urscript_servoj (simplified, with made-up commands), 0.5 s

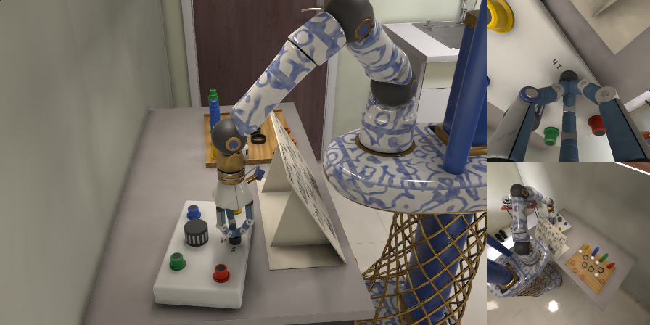R joints -48 45 -25 97 24 44 -92, 486 237 889, 0 -2 -100, -23 97 -2, 0, tips 0 -6 146, 6 3 145, -5 4 146. Torso joints 577. Base. Camera 494 1039 1552, -4 -86 -51, -100 6 -3
servoj([-0.8341, 0.7893, -0.4395, 1.6967, 0.4275, 0.7606, -1.6071])
rq_move(255)
set_thumb([0.000, -0.006, 0.146])
set_index([0.006, 0.003, 0.145])
set_middle([-0.005, 0.004, 0.146])
set_torso([0.577])
set_base([0.000, 0.000, 0.0000])

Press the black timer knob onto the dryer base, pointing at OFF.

servoj([-0.8599, 0.7644, -0.4744, 1.6991, 0.4286, 0.8000, -1.6081])
rq_move(184)
set_thumb([0.000, -0.028, 0.147])
set_index([0.024, 0.014, 0.146])
set_middle([-0.024, 0.014, 0.147])
set_base([0.000, 0.000, 0.0001])
